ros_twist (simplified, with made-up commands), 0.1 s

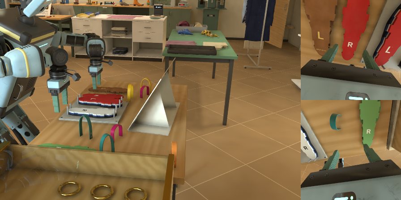R 402 -342 163, 0 1 -100, 1 -100 -1, 76. L 387 211 75, 0 -1 -100, 0 -100 1, 76. Base. Camera 902 -1458 636, -11 93 -35, 99 12 2

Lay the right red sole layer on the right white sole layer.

right_twist: {linear: {x: 0.000, y: 0.000, z: 0.000}, angular: {x: 0.00, y: 0.00, z: 0.00}}
right_gripper: {position: 0.076}
left_twist: {linear: {x: 0.019, y: 0.001, z: -0.030}, angular: {x: 0.00, y: 0.00, z: 0.00}}
left_gripper: {position: 0.076}
cmd_vel: {linear: {x: 0.000, y: 0.000}, angular: {z: 0.00}}
